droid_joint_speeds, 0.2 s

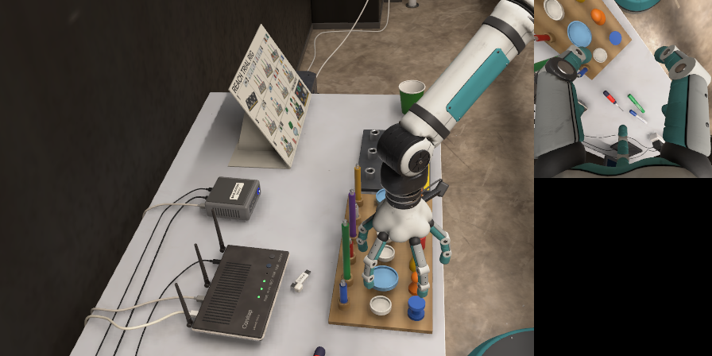R joints -39 25 103 0 52 -45, 472 334 243, 0 0 -100, 12 99 0, 141, tips 0 -78 147, 75 -25 147, 46 63 147, -46 63 147, -75 -25 147. Torso joints 822. Base. Camera 464 1168 1087, 22 -76 -61, -97 -20 -10

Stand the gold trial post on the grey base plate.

[0.40, -0.17, 0.30, 0.01, -0.12, 0.12, 0.21, 0.000, 0.015, 0.000, -0.032, 0.015, 0.000, -0.017, -0.026, 0.000, 0.017, -0.026, 0.000, 0.032, 0.015, 0.000, 0.000, 0.000, 0.000, 0.00]
